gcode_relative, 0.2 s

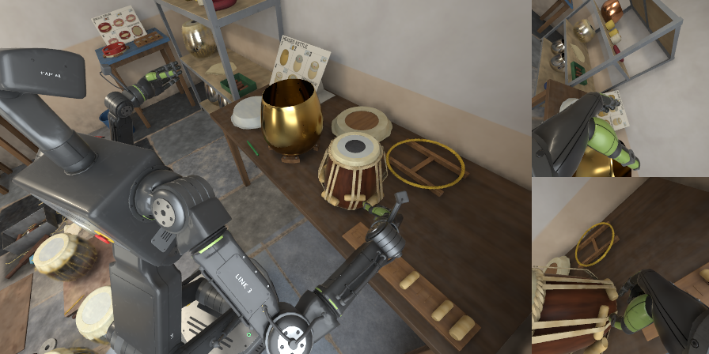R 366 -564 141, 65 61 -46, 38 -78 -50, 21, tips 15 21 124, 15 72 125, 6 43 74, -10 40 66, -21 39 60. L 491 159 491, 65 -75 11, -76 -63 17, 96, tips 15 12 123, 21 -106 124, 4 -106 125, -13 -107 122, -28 -104 102. Base. Camera -114 -544 821, 54 40 -74, 41 -89 -17

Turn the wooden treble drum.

T1 G91 G1 X11.1 Y-14.5 Z-0.8 A-8.4 B-0.2 C8.2 S21.6
